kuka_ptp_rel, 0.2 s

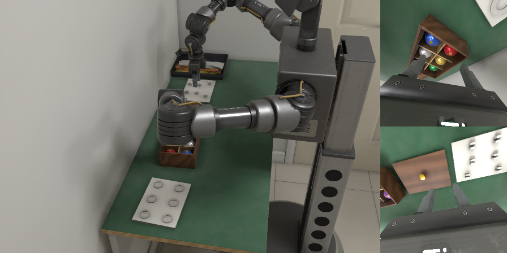R joints 112 36 -119 112 -69 11 -18, 496 -270 153, 0 0 -100, 2 -100 0, 45. L joints 101 34 -112 115 -49 -2 104, 500 132 124, 12 -37 -92, 91 41 -5, 85. Torso joints 700. Base. Camera 140 1292 1120, 19 -77 -61, -98 -22 -4

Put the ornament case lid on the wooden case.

L: PTP_REL {A1 -0.92, A2 7.90, A3 -0.23, A4 1.25, A5 2.59, A6 3.28, A7 -12.40}
L: GRIP(91.3)
